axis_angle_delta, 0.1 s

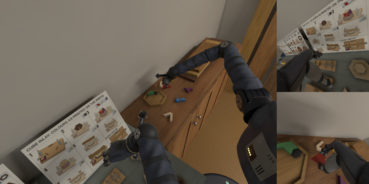R 409 -653 886, 0 0 -100, 24 -97 0, 27, tips 15 25 124, 24 67 126, 6 67 125, -10 41 57, -22 41 52. L 610 7 1055, 0 0 -100, -100 0 0, 96, tips 15 12 123, 21 -106 124, 4 -106 125, -13 -107 122, -28 -104 102. Camera 472 272 1651, 13 -74 -66, -99 -10 -8

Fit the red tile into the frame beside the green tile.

right position: 4.8 2.9 -0.1; rotation: 0.01 -0.01 1.00 17.8; gripper: 1.2; thumb: 0.2 1.9 -0.5; index: -0.1 -1.0 -0.2; middle: -0.1 -0.8 -0.3; ring: 0.0 0.0 0.0; little: 0.0 0.0 -0.1
left position: 0.0 0.0 0.0
